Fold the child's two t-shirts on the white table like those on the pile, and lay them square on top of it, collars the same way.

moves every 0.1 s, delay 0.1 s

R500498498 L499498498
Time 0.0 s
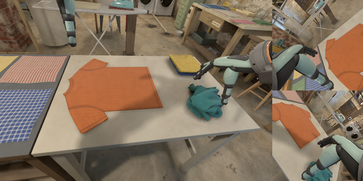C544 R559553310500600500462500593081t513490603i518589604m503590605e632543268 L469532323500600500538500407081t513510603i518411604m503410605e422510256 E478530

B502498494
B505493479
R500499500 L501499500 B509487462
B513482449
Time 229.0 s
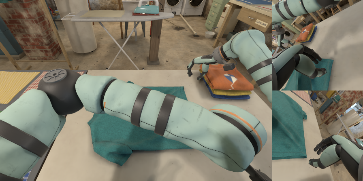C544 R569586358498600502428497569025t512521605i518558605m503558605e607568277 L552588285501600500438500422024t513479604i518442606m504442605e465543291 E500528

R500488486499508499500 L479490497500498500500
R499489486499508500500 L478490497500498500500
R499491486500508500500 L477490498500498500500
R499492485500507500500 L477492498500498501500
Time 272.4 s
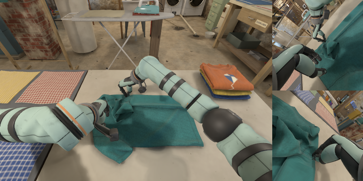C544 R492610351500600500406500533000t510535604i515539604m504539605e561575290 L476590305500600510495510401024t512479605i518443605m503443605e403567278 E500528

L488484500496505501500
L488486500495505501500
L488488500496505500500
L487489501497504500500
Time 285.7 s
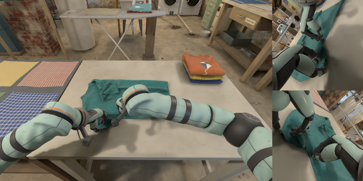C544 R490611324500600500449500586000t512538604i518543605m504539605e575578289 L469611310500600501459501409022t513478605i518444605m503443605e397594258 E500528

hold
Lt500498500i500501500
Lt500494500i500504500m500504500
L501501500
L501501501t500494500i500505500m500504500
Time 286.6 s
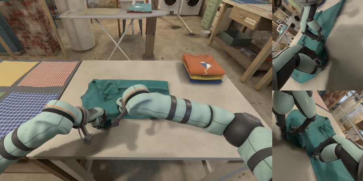C544 R490611324500600500449500586000t512539604i518543605m505539605e574578289 L469610312500600501459501409004t513468605i518451605m503451605e398594259 E500528

L501501501t500494500i500505500m500505500
L501501501t500493500i500506500m500505500
L502501500t500493499i500506499m500505500
L501501500t500496498i500507498m500506499
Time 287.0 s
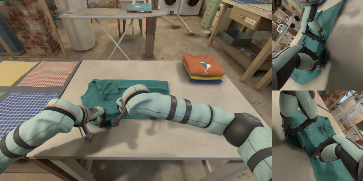C544 R490611324500600500449500586000t513539604i518543605m505539605e575578289 L470610313500600501459501409000t513467606i518456606m503456606e398594260 E500528

Lt500496498i499502499m500506499
Lt500486496i499506498m500502498
L501501499t501479494i498509497m501503498
Lt502474491i498513495m501504497
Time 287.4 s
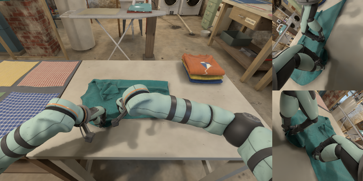C544 R490611324500600500449500586000t512539604i518543605m505539605e574578289 L470610313500600501458501409000t513467606i518456606m503458605e399594260 E500528

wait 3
R500500499
L499500499
L498496498
L497493497
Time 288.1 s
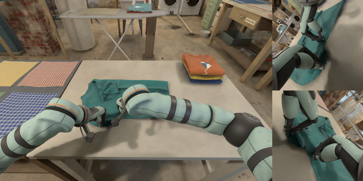C544 R490611324500600500449500586000t512539604i518543605m505539605e574578289 L470610312500600500458500409000t512466606i516455606m503458605e398593260 E500528

L496492495500501500500
L495493494
L494495493500502500500
L493496492500504500500
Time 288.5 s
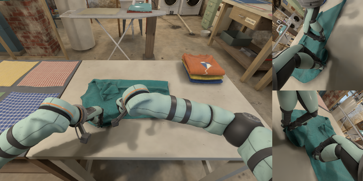C544 R490611324500600500449500586000t512539604i518543605m505539605e575578289 L468608310500600500457500410000t512466606i516455606m503458605e395591258 E500528

L492497491500504500500
L492497491500503501500
L492498492499503501500
L493498493499503500500
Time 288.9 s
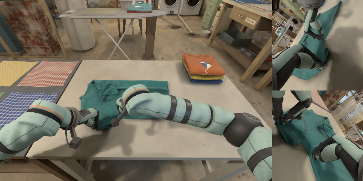C544 R490611324500600500449500586000t513539604i518543605m505539605e575578289 L464607307500600500452500412000t512466606i516455606m503458605e391590254 E500528

hold
L499499498
hold
hold
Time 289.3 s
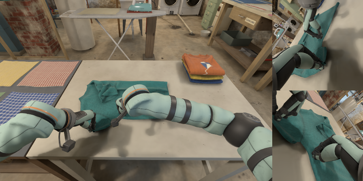C544 R490611324500600500449500586000t512539604i518543605m505539605e574578289 L463607306500600500450500413000t512466606i516455606m504458605e390590253 E500528

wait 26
R503488499500501500500t502513495i499491496m499496498
R506476499500503500500t501503498i499499499m499504500
R509474499500504500500t500488501i500510500m499513501
R513478499500505499500t500479501i501515500m500523502
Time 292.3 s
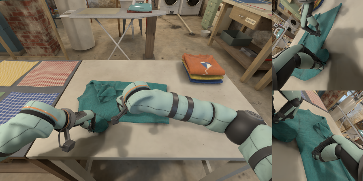C544 R492604324500600500452500588000t513539603i518546605m504540604e576574290 L463607305500600500451500413000t512466606i516455606m504458605e390589253 E500529

R521482498500508499500i500514500m500518501e512493500
R529484498500509500500t500487500m500510500
R537487497500510500500
R542490496500510500500
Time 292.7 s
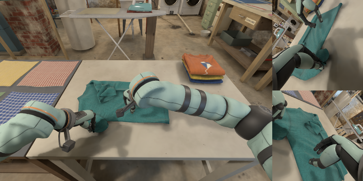C544 R502597323500600500463500593028t513519604i518560605m504560605e585570289 L463607305500600500451500413000t512466606i516455606m504458605e390589253 E500529

R542494496500511500500m500501500
R540496496500511500500
R537499497499511499500
R535503497499511499500
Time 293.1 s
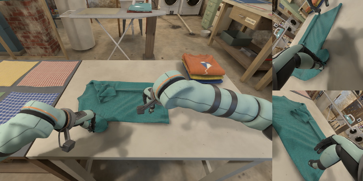C544 R520595322499600501478499598030t513518604i518561605m503561606e598567284 L463607306500600500451500413000t512466606i516455606m504458605e390589253 E500528

R533506497500510500500
R531507497500510500500
R528508497500509499500
R524509497500507499500
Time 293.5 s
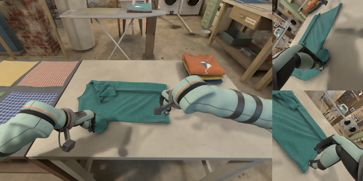C544 R534598321499600500494500600030t513518604i518561605m503561606e608566278 L463607306500600500451500413000t512466606i516455606m504458605e390589253 E500528

R514505498500504500500
hold
hold
hold
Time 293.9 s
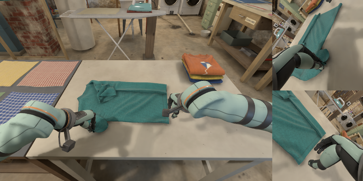C544 R539601321500600500499500600030t513518604i518561605m503561606e610567276 L462607306500600500451500413000t512466606i516455606m504458605e390589253 E500528

hold
hold
R499498499
hold
hold
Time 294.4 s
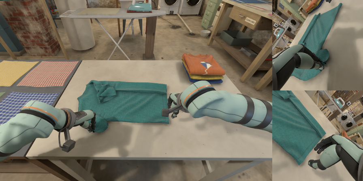C544 R538601321500600500499500600030t513518604i518561605m503561606e610567276 L463607306500600500451500413000t512466606i516455606m504458605e390589253 E500528

hold
R496500497500501500500
R492503494500502500500
R491505493500502500500
R491506494500503500500
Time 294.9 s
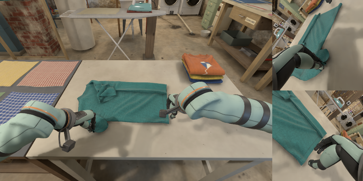C544 R536602320500600500501500600030t513518604i518561605m503561606e608568277 L463607306500600500451500413000t512466606i516455606m504458605e390589253 E500528

R492508495500503500500
R494509495500502500500
R496510496500502500500
R497510497
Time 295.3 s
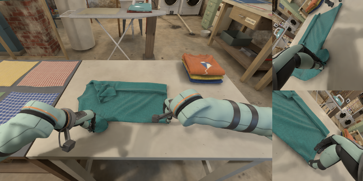C544 R533606318500600500505500600030t513518604i518561605m503561606e605570279 L463607306500600500451500413000t512466606i516455606m504458605e390589253 E500528

R499510498500501500500
R500509498
R500505498
hold
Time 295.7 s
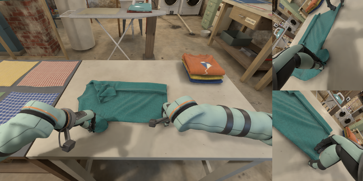C544 R533610318500600500506500600030t513518604i518561605m503561605e604573278 L463607306500600500451500413000t512466606i516455606m504458605e390589253 E500529

R500501499
hold
hold
R500501500t500502500i500498500m500498500
R500501501t500504500i500496500m500495500
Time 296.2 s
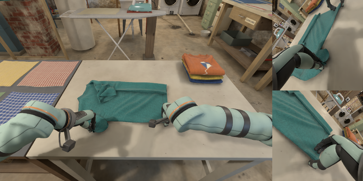C544 R533610318500600501506499600029t513518604i518560605m503560605e604573279 L463607306500600500451500413000t512466606i516455606m504458605e390589253 E500528

R500501502i500496500
R500501502t500504500i500496500m500496500
R500501502t500503500i500496500m500496500
R500500502t500503501m500496501
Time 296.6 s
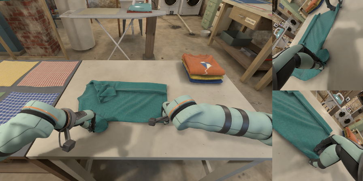C544 R533611320500600500506500600019t513523604i518554605m503554604e604573279 L463607306500600500451500413000t512466606i516455606m504458605e390589253 E500528

R501500501t500503501i500497501m500497501
R501501501t500504500i500497501m500496501
R500501502t500506499i500497500m500496500
R500501502t500506499i500496500m500496500
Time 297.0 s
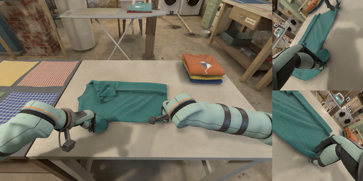C544 R533610321500600500506500600009t513527605i518549605m503549605e604573279 L463607306500600500451500413000t512466606i516455606m504458605e390589253 E500528

Rt500505500i500496500m500496500
Rt500504500m500496500
Rt500505500i500496500m500496500
Rt500506499i500496500m500496500
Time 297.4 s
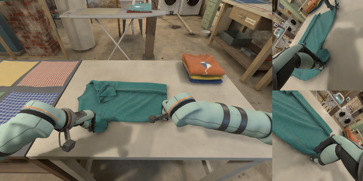C544 R533610321500600500506500600003t513530605i518545605m503545605e604573279 L463607306500600500451500413000t512466606i516455606m504458605e390589253 E500528

Rt500506499i500495499m500495500
Rt500502499i500494499m500495500
Rt500507498i500497499m500499499
Rt501515495i499493497m500498498
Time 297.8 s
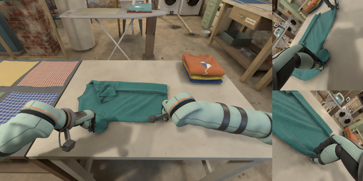C544 R533610321500600500506500600002t513528606i518543605m503542605e604573279 L463607306500600500451500413000t512466606i516455606m504458605e390589253 E500528

Rt502521493i499490496m501496498
Rt502522492i499489495m501495497
hold
R501500499 L500495501500499500500
R500497500499500500500 L501489505499497501500
R500494501498500500500 L501485508498496501500
